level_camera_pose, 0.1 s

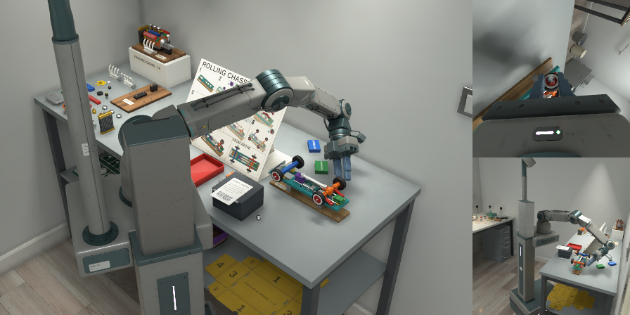R 336 1055 1417, 2 61 -79, 54 -67 -51, 27. Base. Camera 1134, 0 57 82, 100 0 0
R584764604502561421554433449027 B500500500

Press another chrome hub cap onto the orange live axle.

R582760609502564423554434447027
